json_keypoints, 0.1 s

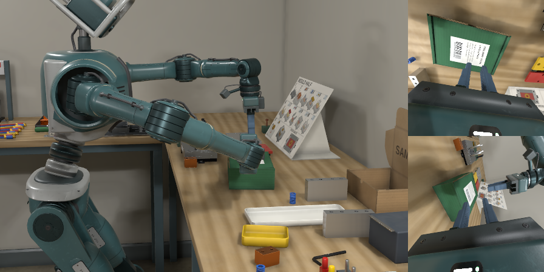R 499 -97 982, 13 97 -20, 2 20 98, 30. L 548 85 1006, 5 0 -100, 13 99 0, 22. Base. Camera 207 -1697 1386, 10 97 -21, 99 -10 0
{"right": {"points": [484.1, -214.0, 1006.8, 498.9, -102.5, 958.0, 500.1, -92.4, 1006.9]}, "left": {"points": [541.1, 85.1, 1126.0, 550.4, 105.4, 1006.2, 544.9, 63.6, 1006.1]}, "base": [0.0, 0.0, 0.000]}

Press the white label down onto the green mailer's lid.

{"right": {"points": [484.2, -213.9, 1007.5, 498.9, -102.5, 958.6, 500.1, -92.4, 1007.5]}, "left": {"points": [543.5, 104.1, 1136.0, 552.5, 124.4, 1016.2, 547.0, 82.6, 1016.1]}, "base": [-0.1, -0.2, 0.000]}
